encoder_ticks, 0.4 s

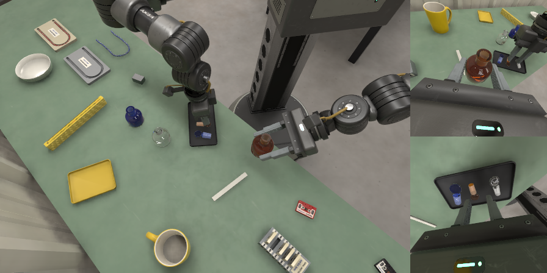R joints 95 85 -97 133 -82 4 50, 313 -446 47, 0 14 -99, -100 4 1, 35. L joints 88 -12 -100 75 -20 3 -91, 480 -321 136, 0 -87 -50, -100 0 0, 54. Torso joints 703. Camera 719 -492 707, -45 5 -89, 14 99 -2
3125,3019,942,3566,1116,2094,2622,35,3046,1914,910,2903,1819,2078,1009,54,703

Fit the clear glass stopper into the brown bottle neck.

3106,3139,941,3468,1167,2256,2334,35,3046,1915,910,2904,1819,2077,1009,44,703
